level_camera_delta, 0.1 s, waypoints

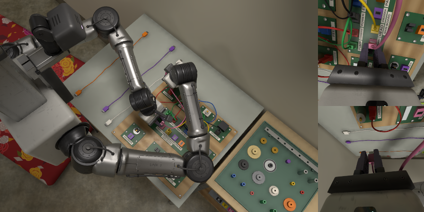R 59 1011 505, -23 89 39, -68 14 -72, 17. L 13 1111 345, 40 90 -19, -67 14 -72, 17. Base. Camera 1185, 1 94 35, 100 -1 0

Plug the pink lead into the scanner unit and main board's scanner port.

R500501501500500500483 L499513499500500500483 B500500500
